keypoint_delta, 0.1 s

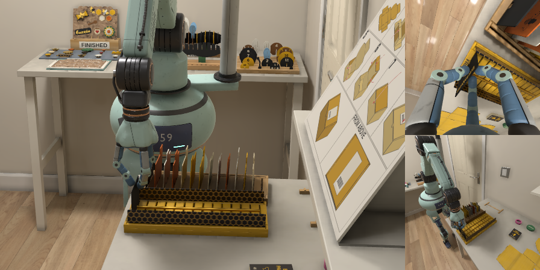R -145 603 1401, 0 100 -3, 100 0 -6, 13, tips 0 -15 146, 12 7 146, -12 7 146. Base. Camera 689, 0 33 94, 100 -1 0

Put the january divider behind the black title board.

R501485501495500500503500500t500500500i500500500m500500501
